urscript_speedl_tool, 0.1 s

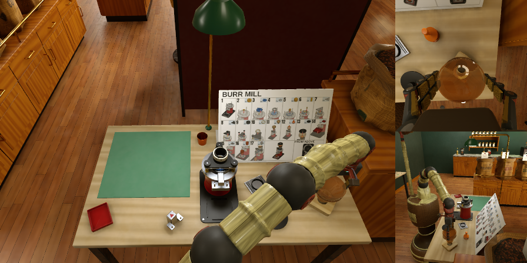R 528 956 546, 0 100 -1, 100 0 1, 111. Base. Camera 1084, -1 75 67, 100 1 0

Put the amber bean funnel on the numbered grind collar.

speedl(in_tool([0.034, -0.170, -0.126, 0.00, 0.00, 0.00]), a=5)
rq_move(63)
set_base([0.000, 0.000, 0.00])
